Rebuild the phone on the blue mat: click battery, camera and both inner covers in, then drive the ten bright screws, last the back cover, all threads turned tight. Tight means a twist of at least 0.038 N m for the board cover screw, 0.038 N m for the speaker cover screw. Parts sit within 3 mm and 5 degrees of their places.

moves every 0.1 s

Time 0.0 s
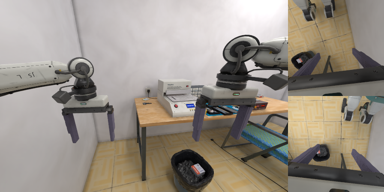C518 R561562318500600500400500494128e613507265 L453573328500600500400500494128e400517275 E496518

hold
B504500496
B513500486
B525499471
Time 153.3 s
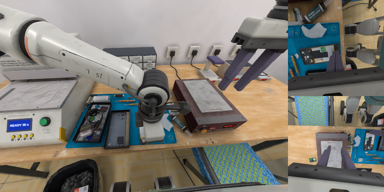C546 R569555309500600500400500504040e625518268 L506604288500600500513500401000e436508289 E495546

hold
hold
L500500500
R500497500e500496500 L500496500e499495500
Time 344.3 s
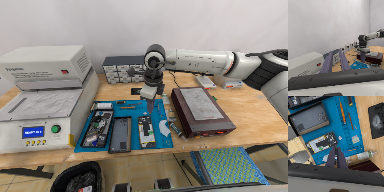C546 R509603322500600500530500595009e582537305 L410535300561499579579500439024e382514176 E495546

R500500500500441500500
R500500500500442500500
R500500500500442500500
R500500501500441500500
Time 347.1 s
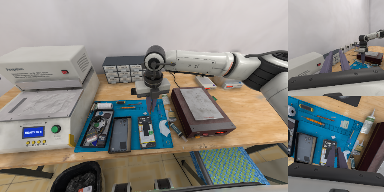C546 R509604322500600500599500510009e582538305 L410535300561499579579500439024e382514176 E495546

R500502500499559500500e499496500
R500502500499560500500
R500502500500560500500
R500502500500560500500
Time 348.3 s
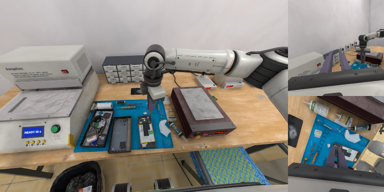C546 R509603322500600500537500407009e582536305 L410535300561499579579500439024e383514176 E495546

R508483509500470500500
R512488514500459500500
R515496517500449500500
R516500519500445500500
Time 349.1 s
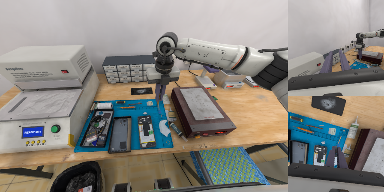C546 R521598336500600500596500527009e588536303 L410535300561499579579500439024e383514176 E495546

R516500519500444500500e505499498
R516501519500443500500e503499499
R515501519501445500500e503501499
R512505515501457500500e501502500
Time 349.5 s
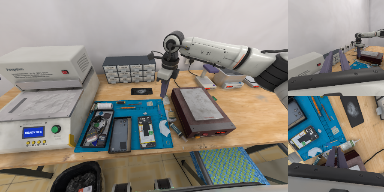C546 R528599344500600500543500590009e590537302 L410535300561499579579500439024e382514176 E495546

R508509509500471500500
R504510504500485500500
R501508501500495500500
R500504500
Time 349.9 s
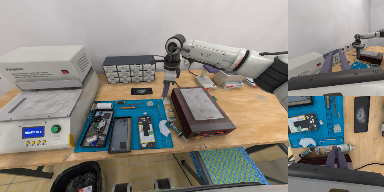C546 R530603347500600500517500599009e590538302 L410535300561499579579500439024e382514176 E495546

hold
hold
R497504501
R494507501
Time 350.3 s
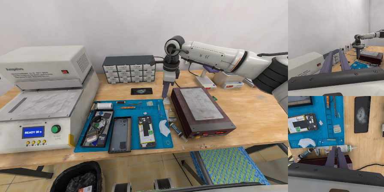C546 R529604347500600500517500599009e590539302 L410535300561499579579500439024e382514176 E495546

R495506501
R499504500
hold
hold
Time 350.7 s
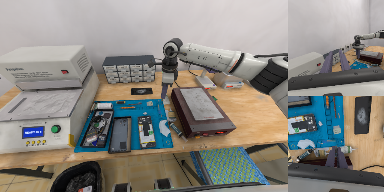C546 R528605347500600500517500599009e589540303 L410535300561499579579500439024e382514176 E495546

hold
hold
R500497500
R500494500
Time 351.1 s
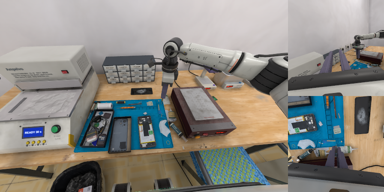C546 R528605347500600500517500599009e589540303 L410535300561499579579500439024e382514176 E495546

R500493500
R500494500
hold
hold
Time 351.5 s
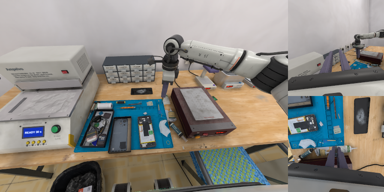C546 R528603347500600500517500599009e589539303 L410535300561499579579500439024e382514176 E495546

hold
R494492493500486500500
R487485485500472500500
R481489478500460500500
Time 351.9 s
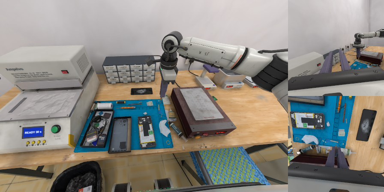C546 R525599343500600500488500599009e588537303 L410535300561499579579500439024e382514176 E495546

R478497474500452500500
R476500472500449500500
R476500471500448500500
R476500471499448500500
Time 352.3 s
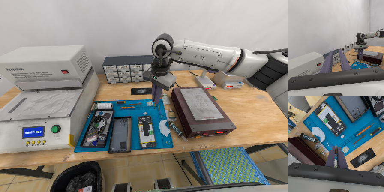C546 R514599330500600501421500562009e585537304 L410535300561499579579500439024e382514176 E495546

R476500472499448500500
R476500472500448500500
R477501472500450500500
R481502477500458500500
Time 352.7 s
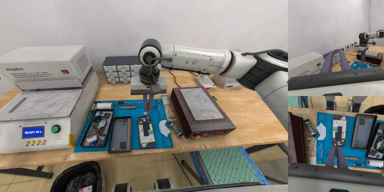C546 R504599318500600501401500490009e579538306 L410535300561499579579500439024e382514176 E495546

R486503484499469500500
R493504492499484500500
R498504497500495500500
hold
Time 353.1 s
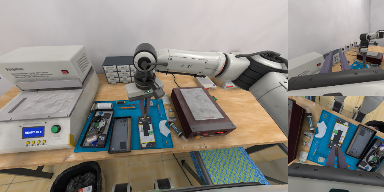C546 R501600315500600500405500469009e576539306 L410535300561499579579500439024e382514176 E495546

R500501500
hold
hold
R501503499
R501506498
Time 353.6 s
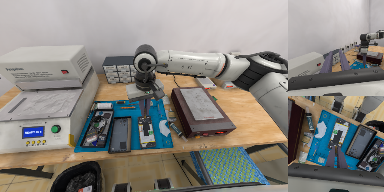C546 R502601314500600500405500469009e576539306 L410535300561499579579500439024e382514176 E495546

R501506498e500500500
R500504499e500499500
R500502500e499500500
hold
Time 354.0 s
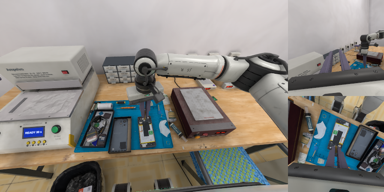C546 R502603314500600500405500469009e576540306 L410535300561499579579500439024e382514176 E495546

hold
R500500500
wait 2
R500501500
hold
R500501500
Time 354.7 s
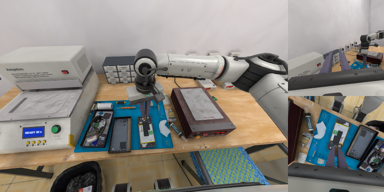C546 R502604314500600500405500469009e576540306 L410535300561499579579500439024e382514176 E495546

R501501500500504500500
R501501500500525500500
R501502500500547500500
R501502500500556500500
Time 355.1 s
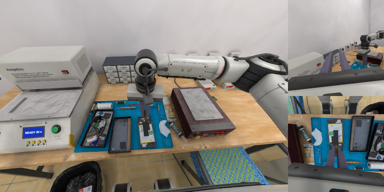C546 R502604314500600500400500506009e577540306 L410535300561499579579500439024e382514176 E495546

R501502499500558500500
R500502499499559500500
R500502499499559500500e500498500
R500502500500558500500 Le500502499
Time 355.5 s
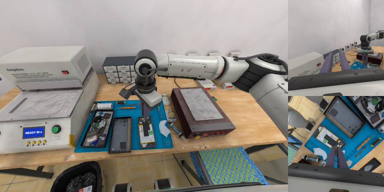C546 R502604314500600500451500587009e577540306 L410536300561499579579500439024e382514176 E495546

R501502500500558500500
R501501500500559500500
R500502499500559500500
R500502499500558500500
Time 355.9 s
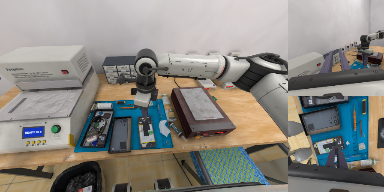C546 R502604314500600500537500593009e577540306 L410535300561499579579500439024e382514176 E495546

R500501499500558500500e499498500
R500501500500559500500
R499501500500559500500
R499501500500558500500
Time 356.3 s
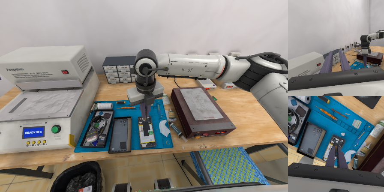C546 R502604314500600500595500530009e577539306 L410535300561499579579500439024e382514176 E495546

R499501500500558500500
R500501500500559500500e499498500
R499501500500559500500
R499501500500558500500
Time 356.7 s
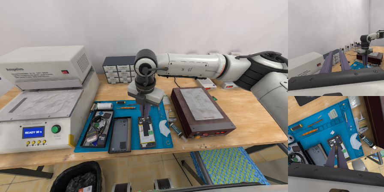C546 R502604314500600500589500454009e577539306 L410535300561499579579500439024e382514176 E495546

R500501500500558500500
R500501500500558500500
R500501500500554500500
R500501500500534500500
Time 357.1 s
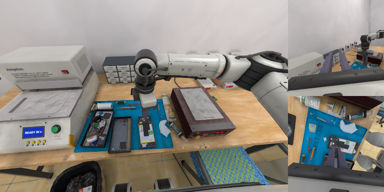C546 R502604314500600500523500403009e577539306 L410535300561499579579500439024e382514176 E495546

R500501500500512500500
hold
hold
R500500501
R499498501500496500500
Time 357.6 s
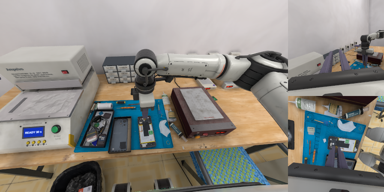C546 R502604314500600500512500401009e577539306 L410535300561499579579500439024e382514176 E495546

R499498501500475500500
R500499500500453500500e499498500
R500500500500443500500
R500499500500442500500
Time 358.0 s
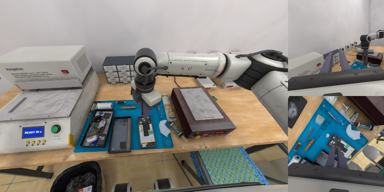C546 R501603314500600500566500425009e576538306 L410535300561499579579500439024e382514176 E495546

R501500500500442500500
R501500500500441500500
R500500500500441500500
R500500500500442500500
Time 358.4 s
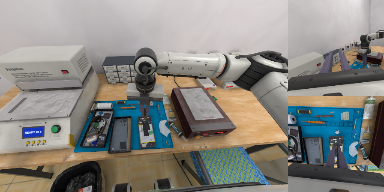C546 R502603314500600500600500504009e576539306 L410535300561499579579500439024e382514176 E495546

R500500500500442500500
R501500500500442500500
R501500500500441500500
R500500501500441500500
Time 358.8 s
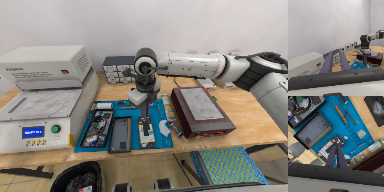C546 R502603314500600500560500580009e576539306 L410535300561499579579500439024e382514176 E495546

R500500501500442500500
R500500500500442500500
R501500500500442500500
R500500501500442500500
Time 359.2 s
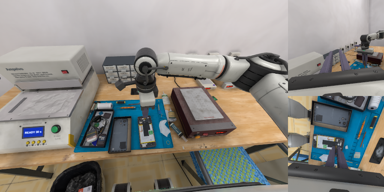C546 R502603314500600500476500597009e577540306 L410535300561499579579500439024e382514176 E495546

R500500501500441500500
R500500500500441500500
R500500500500442500500
R499500500500442499500
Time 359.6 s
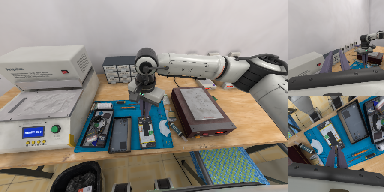C546 R502603314500600500409500542009e577540306 L410535300561499579579500439024e382514176 E495546

R499500500500441499500e498496500
R499500500500445500500
R500501500500467500500
R501503499500493500500
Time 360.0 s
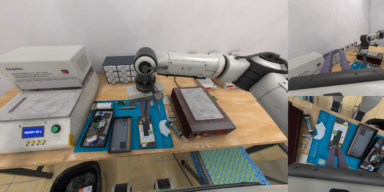C546 R502603314500600500404500471009e576539306 L410535300561499579579500439024e382514176 E495546

R501503499500523500500
R501501500500547500500
R501502500500557500500
R501502500500558500500
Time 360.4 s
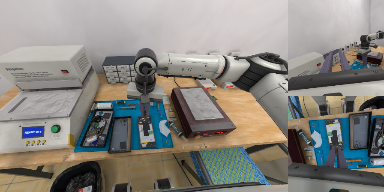C546 R502603314500600500401500516009e577540306 L410535300561499579579500439024e382514176 E495546

R501502500500558500500
R500502500499559500500
R500502499499559500500
R500502499500559500500
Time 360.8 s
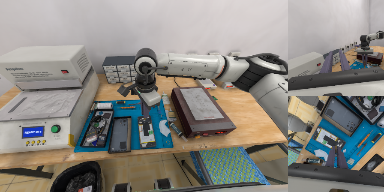C546 R502603314500600500460500592009e576540306 L410535300561499579579500439024e382514176 E495546

R501502499500559500500
R501502500500559500500
R500502500500559500500e500498500
R500501499500559500500
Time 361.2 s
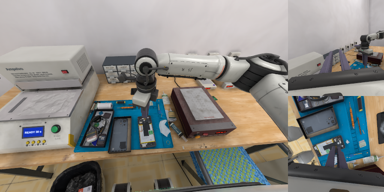C546 R502603314500600500547500588009e577540306 L410535300561499579579500439024e382514176 E495546

R500501499500559500500
R500501500500558500500
R499501500500558500500
R499501500500558500500
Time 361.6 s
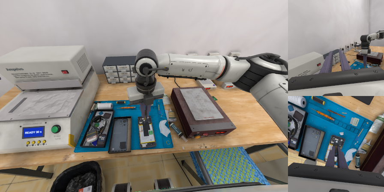C546 R502604314500600500598500519009e577540306 L410535300561499579579500439024e382514176 E495546

R500501500500558500500
R500501500500559500500e499498500
R500501500499559500500
R499501500499559500500
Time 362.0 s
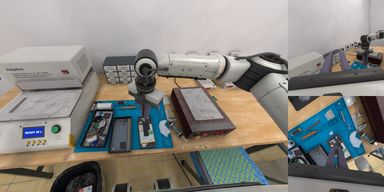C546 R502604314500600500577500436009e577540306 L410535300561499579579500439024e382514176 E495546

R499501500500559500500
R500501500500554500500
R500501500500533500500
R500501500500512500500
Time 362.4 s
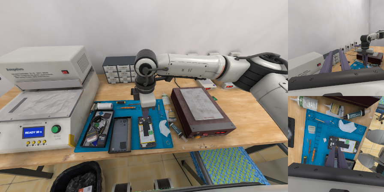C546 R502604314500600500514500401009e577540306 L410535300561499579579500439024e382514176 E495546

hold
hold
R499500501
R499498501500495500500
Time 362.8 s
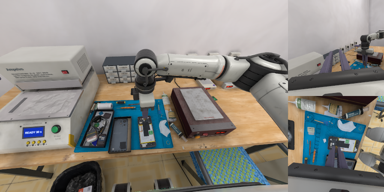C546 R502604314500600500512500401009e576540306 L410535300561499579579500439024e382514176 E495546

R499498500500475500500
R500499500500453500500
R500500500500443500500
R500500500500442500500
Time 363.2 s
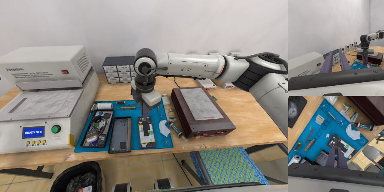C546 R501603314500600500566500425009e576540306 L410535300561499579579500439024e382514176 E495546

R501500500500442500500
R501500500500442500500
R501500500500442500500
R500500500500441500500
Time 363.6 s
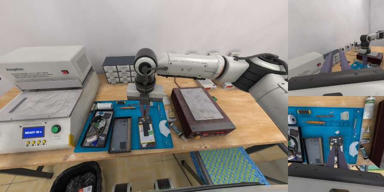C546 R502603314500600500600500503009e576540306 L410535300561499579579500439024e382514176 E495546

R500500500500441500500e500498500
R500500500500442500500
R501500500500442501500
R501500500500441500500
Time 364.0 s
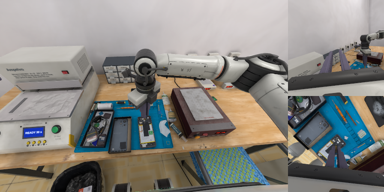C546 R502604314500600500560500580009e577540306 L410536300561499579579500439024e382514176 E495546

R500500501500441500500
R500500501500442500500
R500500500500442500500
R500499500500442500500
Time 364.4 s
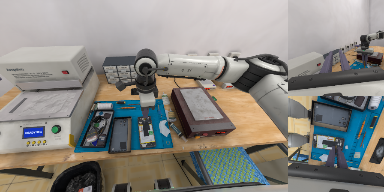C546 R502604314500600500476500597009e577541306 L410535300561499579579500439024e382514176 E495546

R500500500500441500500
R500500501500441500500
R499500501500442500500
R499500500500442500500
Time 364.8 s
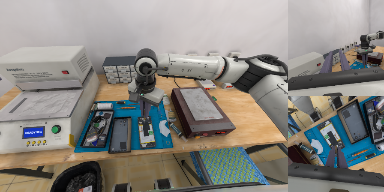C546 R502604314500600500409500542009e577541306 L410535300561499579579500439024e382514176 E495546

R499500499500442500500
R500500500500446500500
R500501500500466499500
R501503500500492499500
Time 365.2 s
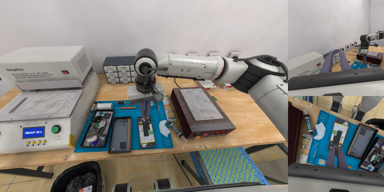C546 R502604314500600500404500471009e576541306 L410535300561499579579500439024e382514176 E495546

R501502500500523500500
R501501500500547500500
R500502500500557500500
R500501500500558500500
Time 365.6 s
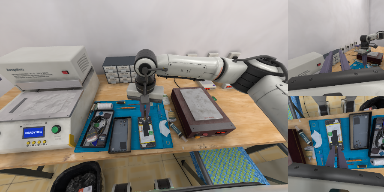C546 R502604314500600500404500527009e576542306 L410535300561499579579500439024e382514176 E495546

R500501499500558500500e502498500
R500502499500558500500
R501501500500559500500
R501501500500559500500
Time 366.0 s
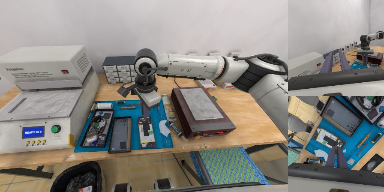C546 R502603314500600500461500592009e577540306 L410535300561499579579500439024e382514176 E495546

R500502500500558500500
R500501499500558500500
R500501499500559500500
R500501500500559500500
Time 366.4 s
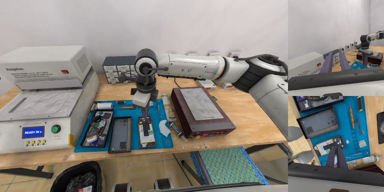C546 R502604314500600500547500588009e577541306 L410535300561499579579500439024e382514176 E495546

R500501500500558500500
R500501500500558500500e500498501
R500501499500558500500
R500501499500559500500
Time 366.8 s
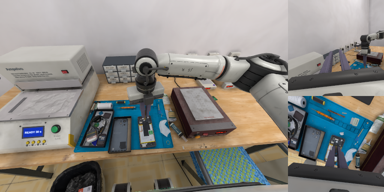C546 R502603314500600500598500520009e577540306 L410535300561499579579500439024e382514176 E495546

R500501500500559500500
R499501500499558500500
R499501501499558500500
R500501500500559500500
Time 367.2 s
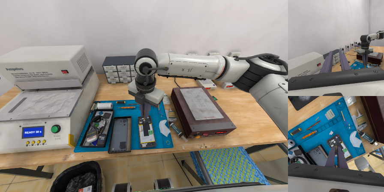C546 R502603314500600500577500436009e577540306 L410535300561499579579500439024e382514176 E495546

R500501500500559500500
R500501500500554500500e498496500
R500501501500534499500
hold
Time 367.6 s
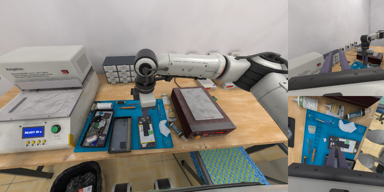C546 R502603314500600500514500401009e576539306 L410535300561499579579500439024e382514176 E495546

R500501500500502500500
hold
hold
R500500500
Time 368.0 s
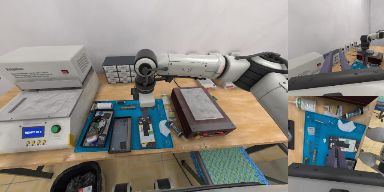C546 R502603314500600501512501401009e577539306 L410535300561499579579500439024e382514176 E495546

R500498501500495500500
R499498501500475500500
R499498500500453500500
R500500499500444500500
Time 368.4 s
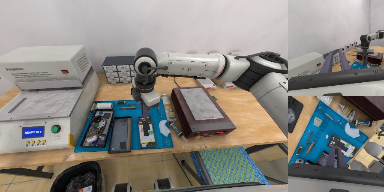C546 R501603314500600500548500412009e576539306 L410535300561499579579500439024e382514176 E495546

R501500500500442500500
R501500500500441500500
R500500500500442500500
R500500500500442500500
